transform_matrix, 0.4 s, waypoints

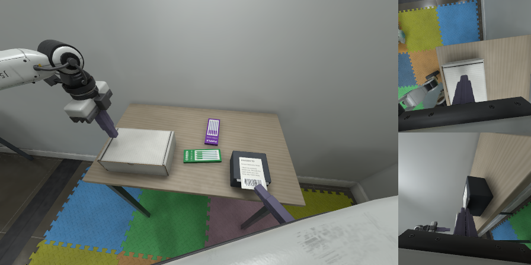R 257 -235 82, 96 24 -13, -14 -1 -99, 0. L 544 190 139, -1 0 -100, 95 -33 -1, 0. Base. Head -14 50. Camera 144 -19 547, 62 -16 -77, -24 -97 0
right matrix: 0.243 -0.135 0.961 0.257 -0.970 -0.007 0.245 -0.235 -0.026 -0.991 -0.133 0.082; gripper: 0.000
left matrix: 0.325 0.946 -0.008 0.544 0.946 -0.325 0.003 0.190 0.000 -0.008 -1.000 0.139; gripper: 0.000
base: 0.000 0.000 0.000
head: -0.245 0.874

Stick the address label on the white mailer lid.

right matrix: 0.248 -0.137 0.959 0.254 -0.969 -0.019 0.248 -0.235 -0.016 -0.990 -0.137 0.092
left matrix: 0.325 0.946 -0.008 0.544 0.946 -0.325 0.003 0.191 0.000 -0.008 -1.000 0.138
head: -0.244 0.874
